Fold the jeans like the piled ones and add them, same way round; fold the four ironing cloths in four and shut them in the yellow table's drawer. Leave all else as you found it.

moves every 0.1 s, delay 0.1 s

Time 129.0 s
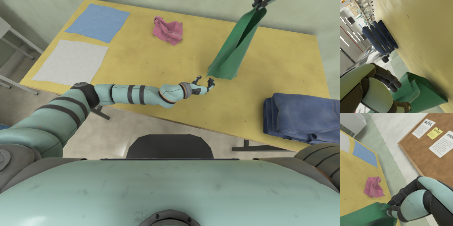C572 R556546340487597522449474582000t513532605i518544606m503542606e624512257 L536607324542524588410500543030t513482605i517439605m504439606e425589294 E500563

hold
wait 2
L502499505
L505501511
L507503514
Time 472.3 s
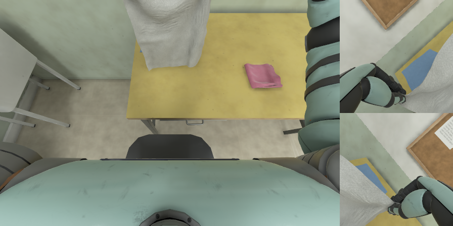C572 R528539354500600509491491599000t512538604i519541605m503540607e586542306 L467545354510599506499506400000t511466605i518459605m503461606e401497284 E500563

R498510501500508500500 L498492503502499508500
R498505500 L500494501501499505500
R500500499500501500500
hold
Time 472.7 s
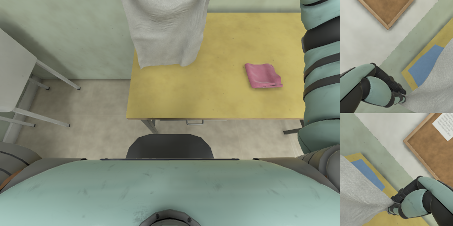C572 R527542355500600509500491600000t512538604i519541605m503540607e585542306 L466542355500600508500508400000t511466605i518459605m503461606e404494284 E500563

hold
hold
hold
R499498498
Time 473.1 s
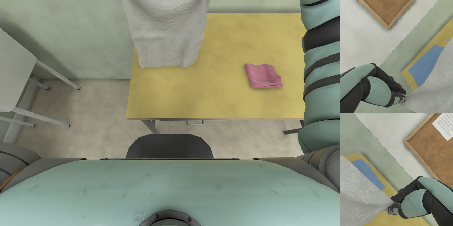C572 R527542355500600509500491600000t512538604i519541605m503540607e585542306 L466542355500600508500508400000t511466605i518459605m503461606e405494285 E500563

hold
R499498498
hold
hold
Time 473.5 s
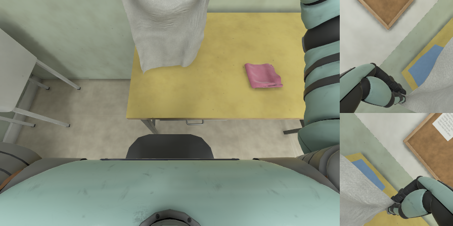C572 R527542355500600509500491600000t512538604i519541605m503540607e585542306 L466542355500600508500508400000t511466605i518459605m503461606e405494285 E500563

hold
hold
hold
hold
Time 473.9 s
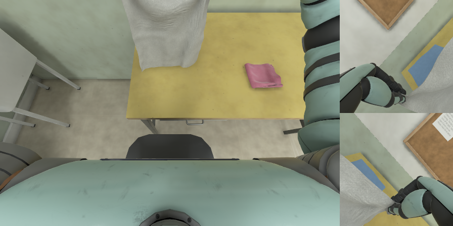C572 R527542355500600509500491600000t512538604i519541605m503540607e585542306 L466542355500600508500508400000t511466605i518459605m503461606e405494285 E500563

hold
hold
hold
hold
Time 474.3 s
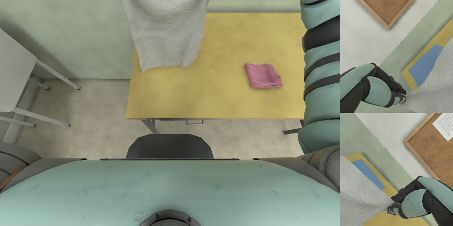C572 R527542355500600509500491600000t512538604i519541605m503540607e585542306 L466542355500600508500508400000t511466605i518459605m503461606e405494285 E500563

hold
hold
hold
hold
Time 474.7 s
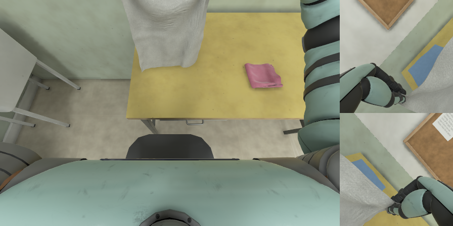C572 R527542355500600509500491600000t512538604i519541605m503540607e585542306 L466542355500600508500508400000t511466605i518459605m503461606e405494285 E500563

hold
hold
hold
hold
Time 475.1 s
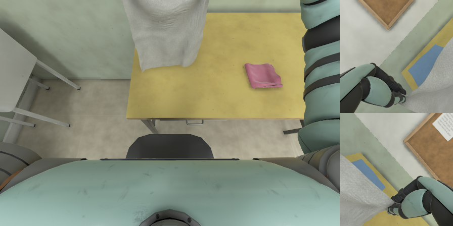C572 R527542355500600509500491600000t512538604i519541605m503540606e585542306 L466542355500600508500508400000t511466605i518459605m503461606e405494285 E500563

hold
hold
hold
hold
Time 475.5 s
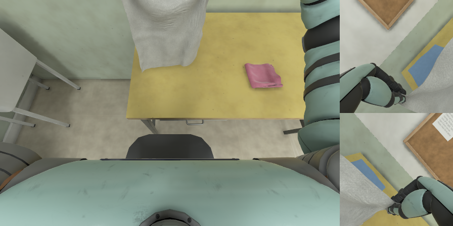C572 R527542355500600509500491600000t512538604i519541605m503540607e585542306 L466542355500600508500508400000t511466605i518459605m503461606e405494285 E500563

hold
hold
hold
hold
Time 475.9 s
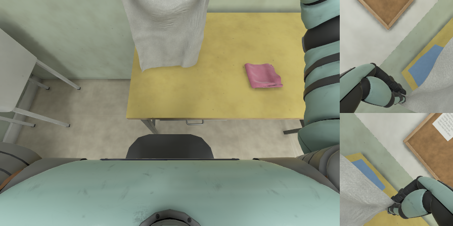C572 R527542355500600509500491600000t512538604i519541605m503540607e585542306 L466542355500600508500508400000t511466605i518459605m503461606e405494285 E500563

hold
hold
hold
hold
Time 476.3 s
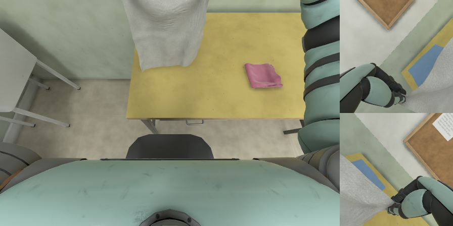C572 R527542355500600509500491600000t512538604i519541605m503540607e585542306 L466542355500600508500508400000t511466605i518459605m503461606e405494285 E500563

hold
hold
hold
hold
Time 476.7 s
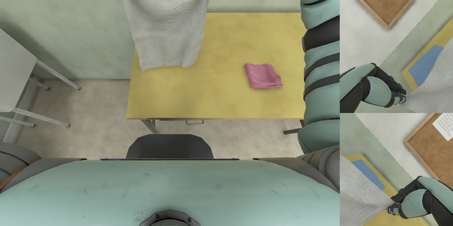C572 R527542355500600509500491600000t512538604i519541605m503540607e585542306 L466542355500600508500508400000t511466605i518459605m503461606e405494285 E500563

hold
hold
hold
hold
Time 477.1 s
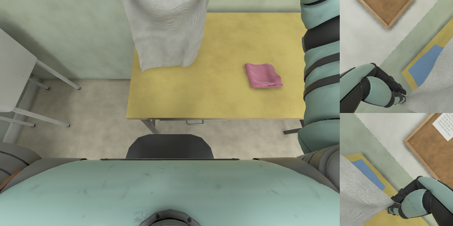C572 R527542355500600509500491600000t512538604i519541605m503540607e585542306 L466542355500600508500508400000t511466605i518459605m503461606e405494285 E500563

hold
hold
R500502500500501496500 L499502500
R500506502500501492500 L499507502
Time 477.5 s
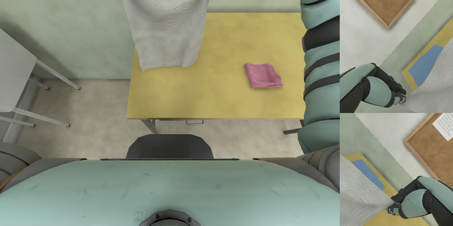C572 R527542355501600509501491600000t512538604i519541605m503540607e585542306 L466543355500600509500509400000t511466605i518459605m503461606e405494285 E500563

R500510502500501489500 L498511502
R500514500500501489500e499493500 L498513500
R501516495500501490500 L499515495
R501516489500501492500 L499517490
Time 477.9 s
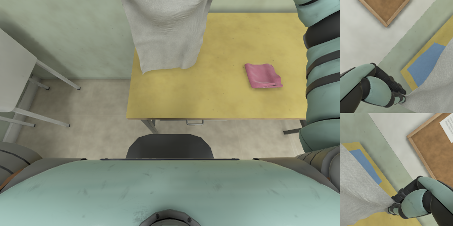C572 R528549356517598508501491600000t512538604i519541605m503540606e584539307 L466549356500600508500508400000t511466605i518459605m503461606e404496286 E500563

R501516485500500494500e505497498 L499517485
R501516483500500496500e507493497 L499516483
R500517482499500498500 L500516482
R500517482499500499500 L500517482e499501500
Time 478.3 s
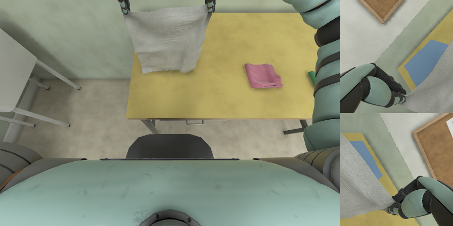C572 R528557350525596509501491600000t512538604i519541605m503540606e586537306 L465557350500600509500509400000t511466605i518459605m503461606e402498286 E500563

R500516481498500499500 L500516482499500500500
R500516480497500500500 L500516480498500500500
R500516479496500500500 L500516479496500501500
R500515479496501500500 L500515479496500501500
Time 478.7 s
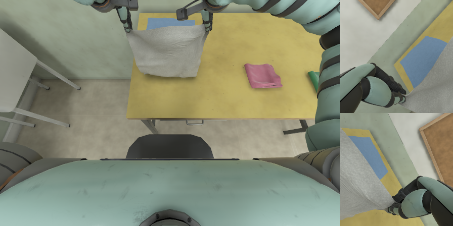C572 R528565342526596506500494600000t512539604i519541605m503540607e589537305 L465565342500600507500507400000t511466605i518459605m503461606e400499285 E500563

R500515479496501500500 L500515479496500500500
R500516479496500500500 L500516479496500500500
R500516480495500500500e502507500 L500517480495500500500
R500516481495500500500 L500517480495500500500
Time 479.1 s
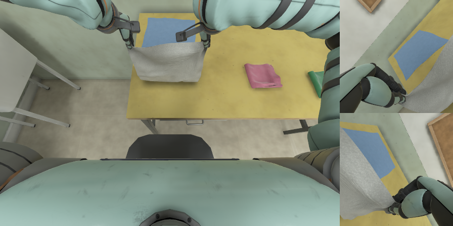C572 R528573333526596500501500600000t512539604i519541605m503541607e591536304 L465573333500600501500501400000t511466605i518459605m503461606e399500285 E500563

R500517481495500500500 L500517481495500500500
R500516482495500500500 L500516482495500500500
R500516482495500500500 L501516482495500500500
R500515483495500500500 L500516483495500500500
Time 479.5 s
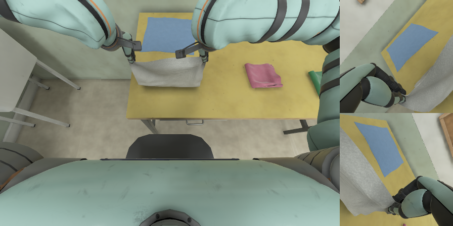C572 R528580325526596493501507600000t512539604i519541605m503541607e591538304 L465581325500600493500493400000t511466605i518459605m503461606e399502287 E500563

R500515484495500500500e500512500 L500515484495500500500
R499515485495500500500 L500515485495500500500
R499514486495500500500 L500514486495500500500
R500513486495500500500 L500513487495500500500
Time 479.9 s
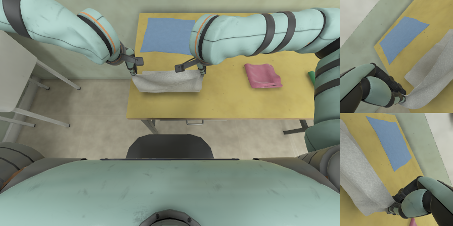C572 R528588318526595486501514599000t512539604i519541605m503541607e591542304 L465588318500599486500486401000t511465605i518459605m503461606e400505289 E500563

R500512487495500500500 L500512488496500500500
R500510489496500500500 L500510489496500500500
R500506494497500500500 L500506493
hold
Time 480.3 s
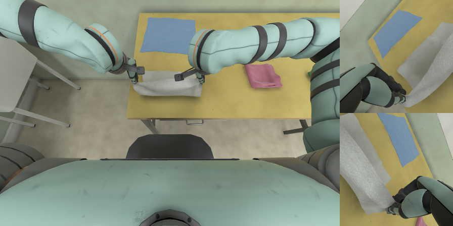C572 R528594313527594480501521598000t512539604i519541605m503541607e591545304 L465594313500598479500479402000t511465605i518459605m503461606e400508291 E500563

hold
hold
R501498498
hold
hold
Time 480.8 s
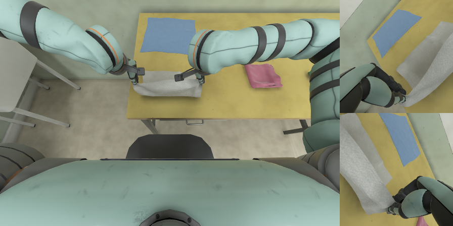C572 R528594313527594479501522598000t512539604i519541605m503541607e591545304 L465594313500598479500479402000t511465605i518459605m503461606e400508291 E500563

hold
hold
hold
hold
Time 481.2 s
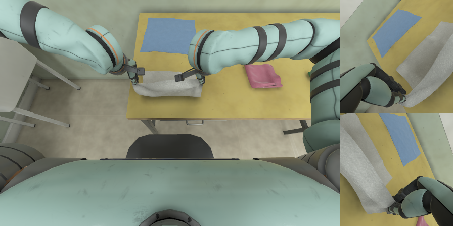C572 R528594313527594479501522598000t512539604i519541605m503541607e591545304 L465594313500598479500479402000t511465605i518459605m503461606e400508291 E500563

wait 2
R500503504498500500500 L501503504497500500500
R499508509494500500500 L501508509494500500500
R499511512492500500500e500522498 L501511513493500501500
R500512513492500501500 L501512514492500500500
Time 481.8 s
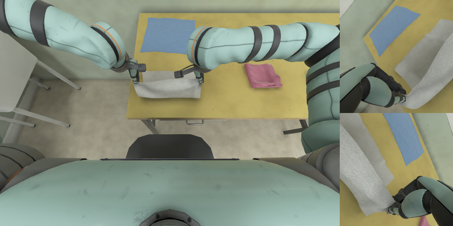C572 R528596316527593473501528596000t512539604i519541605m503541607e591548304 L465597316500596473500473404000t511465605i518459605m503461606e401509293 E500563

R500513514492500501500 L501512515491500500500
R500513514491500500500 L501513515491500500500
R500514515491500500500 L501514515491500500500
R500514516491500500500 L500514517491500500500
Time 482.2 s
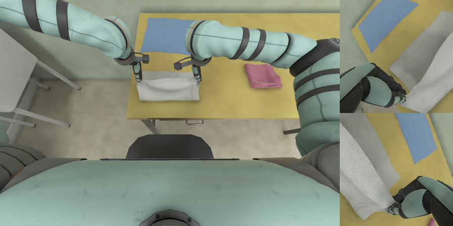C572 R528603322526588460501541591000t512539604i519541605m503541607e590556303 L465603323500592460500460408000t511465605i518459605m503461606e404514297 E500563

R500514517491500500500 L500515517491500500500
R500515517492500500500 L500515517491500500500
R500515517492500500500e486518500 L500515517492500500500
R500515516491500500500 L500515516492500500500
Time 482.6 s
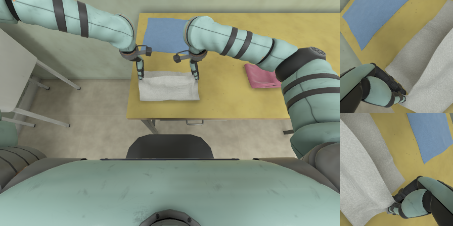C572 R528610330526582448501553585000t512539604i519541605m503541607e586562303 L465610330500585447500447415000t511465605i518459605m503461606e408521301 E500563

R500515515491499500500 L500514516492500500500
R500514515492500500500 L500514515492500500500
R500514514493500500500 L500514514492500500500
R500513513493500500500 L500513513492500500500
